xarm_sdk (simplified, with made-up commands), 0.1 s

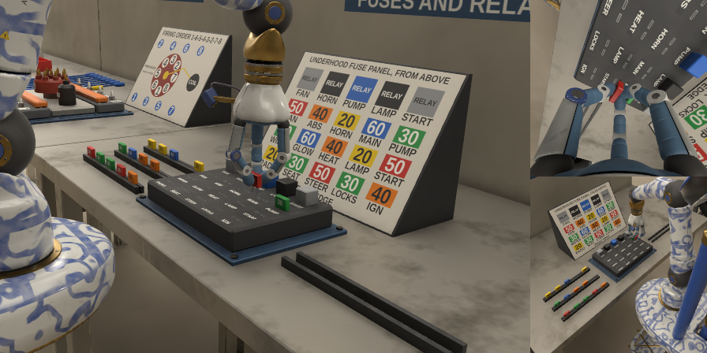R 417 -126 983, -4 0 -100, 100 -1 -4, 4, tips 0 -13 146, 6 6 143, -6 6 144. Base. Camera -113 -846 1258, 58 76 -29, 80 -60 3
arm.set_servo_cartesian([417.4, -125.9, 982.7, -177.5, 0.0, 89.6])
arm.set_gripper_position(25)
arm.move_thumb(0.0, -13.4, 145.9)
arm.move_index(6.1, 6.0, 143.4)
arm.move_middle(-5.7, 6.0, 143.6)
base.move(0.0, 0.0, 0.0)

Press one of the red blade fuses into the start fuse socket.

arm.set_servo_cartesian([416.6, -141.6, 971.2, -177.2, 0.5, 89.6])
arm.set_gripper_position(0)
arm.move_thumb(0.0, 2.4, 137.7)
arm.move_index(-6.7, -4.3, 134.2)
arm.move_middle(7.0, -4.4, 133.6)
